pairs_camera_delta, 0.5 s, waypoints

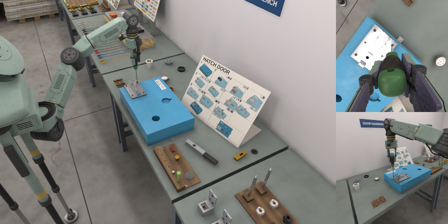R -192 -302 1500, 1 74 67, 38 -62 69, 31. Base. Camera 1042, 0 -74 -67

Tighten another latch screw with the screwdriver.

position x=-2 y=+4 z=+4 rotation rx=+0.4 ry=+48.9 rz=+43.7 grip=-30 | base forward=+0 left=+0 turn_left=+0.0
